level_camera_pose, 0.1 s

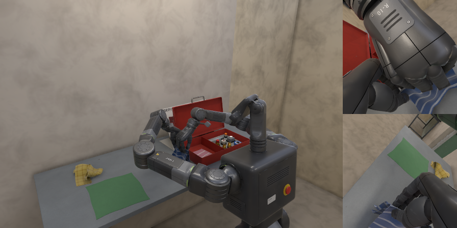R 68 635 1151, 0 100 0, -83 0 -55, 1, tips 14 35 125, 19 50 126, 4 51 127, -13 48 122, -28 49 109. L 20 635 1225, 0 100 -1, -83 -1 -55, 1, tips 17 -37 125, 23 -54 126, 4 -51 126, -13 -47 122, -28 -49 109. Base. Camera 782, 0 34 94, 100 1 0
R517659538500600500417500445001t500500500i500500500m500500500r500500500l500500500 L505659556500600499417499445001t500500500i500500500m500500500r500500500l500500500 B500500500

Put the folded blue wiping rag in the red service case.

R517659538500600500417500444000t503526490i500488494m501491495r500499500 L505659556500600499417499445000t501475489i498514494m501508496r500499500 B527463501
